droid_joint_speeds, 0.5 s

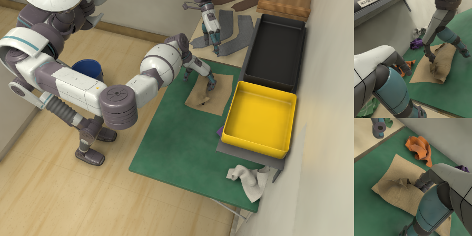R joints 134 18 -103 108 60 -78 95, 709 127 827, -7 1 -100, 100 1 -7, 105, tips 21 -4 153, 29 121 155, 6 121 154. L joints 123 77 -87 111 107 -39 -23, 722 310 900, 18 -20 -96, -64 72 -27, 60, tips 21 -3 153, 21 -113 155, 9 -54 93. Torso joints 284. Base. Camera 931 -805 1918, -19 53 -83, 95 32 -1

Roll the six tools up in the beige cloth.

[0.00, 0.01, 0.00, 0.05, -0.01, -0.03, 0.05, 0.12, 0.000, 0.000, 0.000, 0.002, 0.001, 0.000, -0.001, -0.002, 0.000, 0.00, 0.00, 0.00, 0.00, 0.00, 0.00, 0.00, 0.49, 0.000, 0.000, 0.000, 0.000, 0.000, 0.000, 0.000, 0.000, 0.000, 0.000, 0.000, 0.000, 0.000]
